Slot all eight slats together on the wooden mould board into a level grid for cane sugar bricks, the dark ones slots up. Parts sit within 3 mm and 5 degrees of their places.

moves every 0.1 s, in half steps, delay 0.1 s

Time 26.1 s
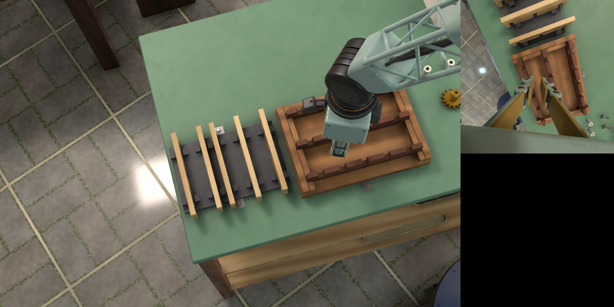C570 R536815370501600499526500597019e593632335

R412500528501564503500
R412502528501564503500
R415502527503564503500
R413508526502564505500
R420524525502564505500
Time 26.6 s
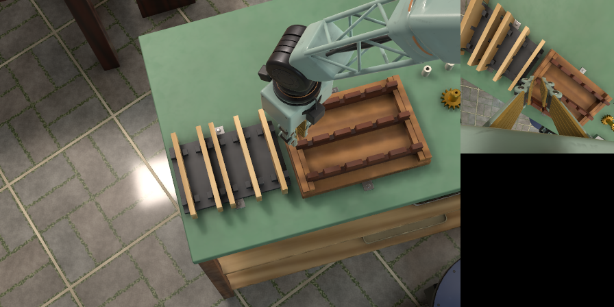C570 R513815377502600500577499564019e581642338

R432540521503560503500
R458544513503546503500
R482536507502530505500
R495518502502514505500
hold
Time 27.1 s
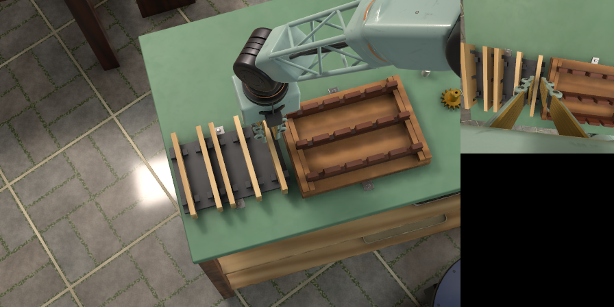C570 R500825381501600500597499525019e570654342

R500500500
hold
hold
hold
R500514500
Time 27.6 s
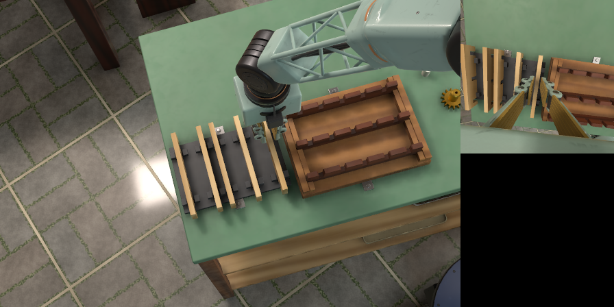C570 R500824381500600500597500526019e571653342

R500526500
R500526500
R500516500
R500506500499500502500
hold
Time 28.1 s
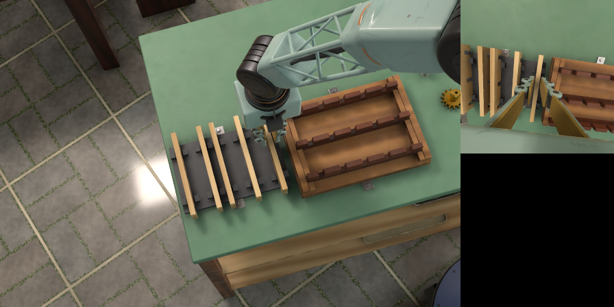C570 R500829381500600500597500526019e568656343

hold
R500500500500500500481
hold
R500502500
hold
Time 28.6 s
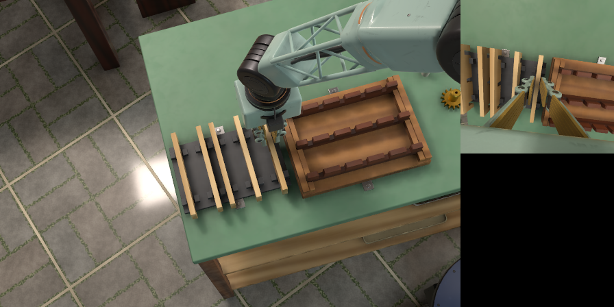C570 R500830381500600500597500526011e569656343

hold
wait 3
R500478500
R504450502
R518416503
R536406508
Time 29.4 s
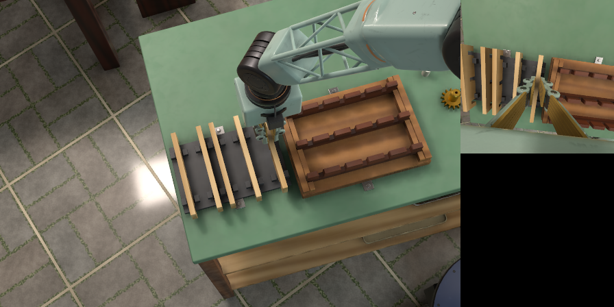C570 R501822381499600500597501526011e574650341

R575428517
R608464526
R627490529
R631496529
R631500529
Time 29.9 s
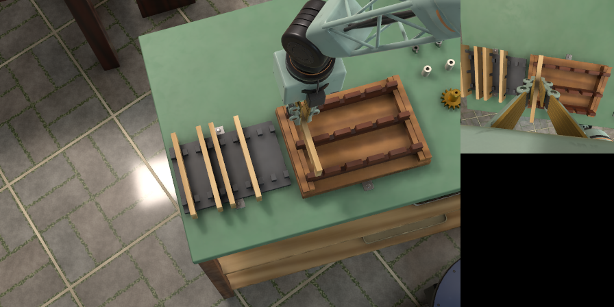C570 R522810386498600500597502526011e590637342

R630500531
R628500530
R627502529
R615510525
R595518521
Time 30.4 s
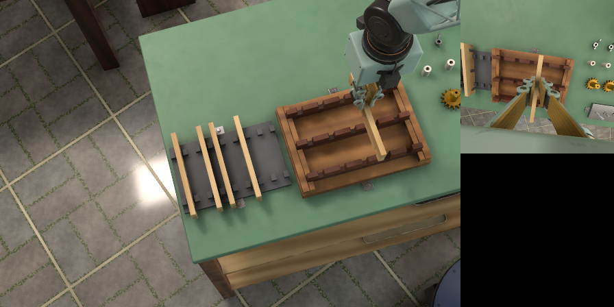C570 R560810395497600500597503526011e612628349

R563524516
R534524508
R512516503
R502506501
hold
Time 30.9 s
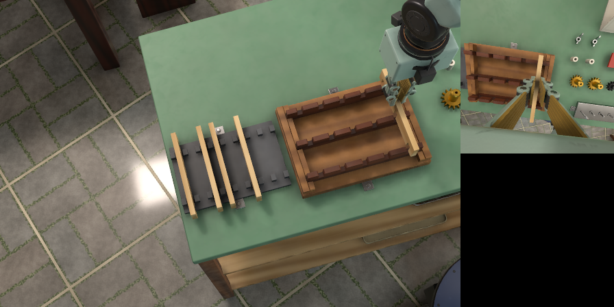C570 R572815398499600500597501526011e614629353

hold
R500502500
R500504500
R500508500
R500510500
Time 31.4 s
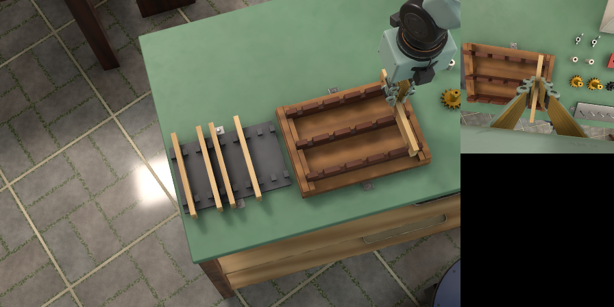C570 R572815398500600500597500526011e613630353

R500512500
R500512500
R500512500
R500510500
R500510500
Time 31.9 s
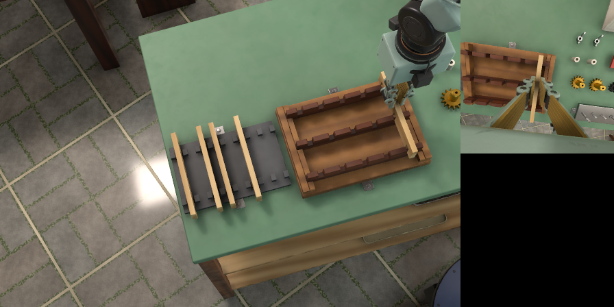C570 R572819398500600500597500526011e611631355

R500510500
R500512500
R500512500
R500512500
R500510500
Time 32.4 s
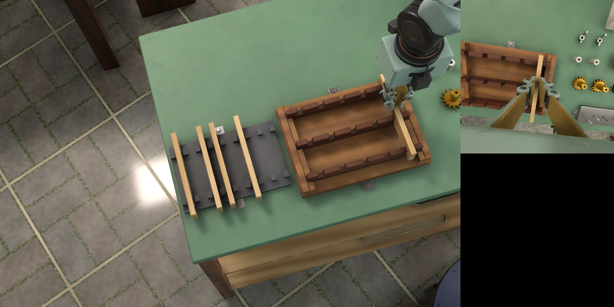C570 R572822398500600500597500526011e610633357

R500510500
R500510500
R500512500
R500512500
R500510500
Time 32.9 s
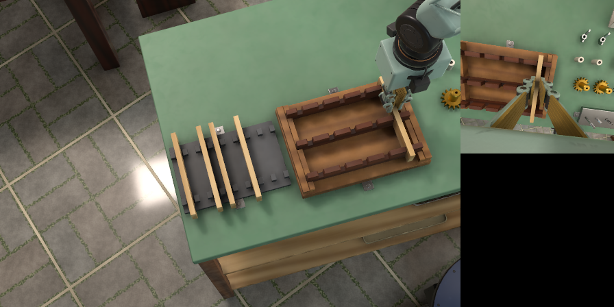C570 R572825398500600500597500526011e608635359

R501508498
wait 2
R500502500
hold
R500502500500500500510
R500500500500500500507
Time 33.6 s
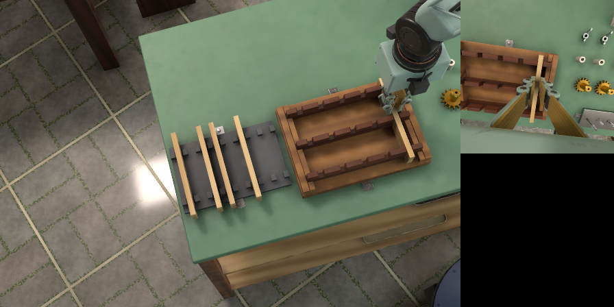C570 R572826398500600500597500526011e608636359

hold
hold
hold
hold
R500478500
R494456500
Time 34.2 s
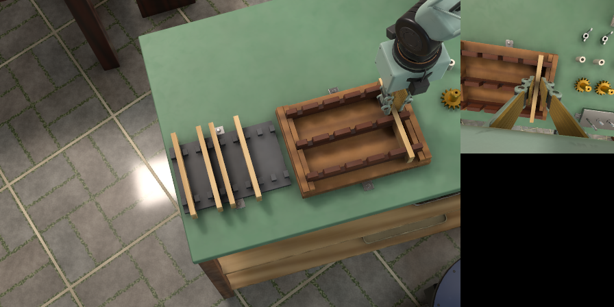C570 R572826398500600500597500526018e608635358

R459448489
R415458481
R385476474
R377490472
R373502473
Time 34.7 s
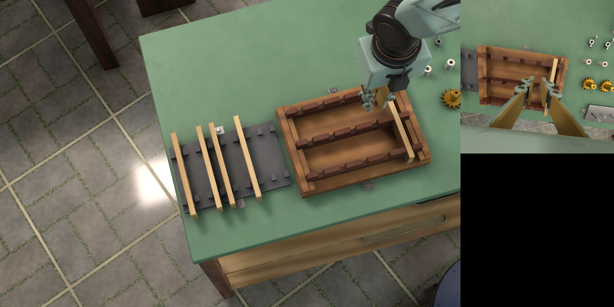C570 R554815393501600500597499526018e601634348

R373504471
R374502469
R374502469
R373502471
R373502471
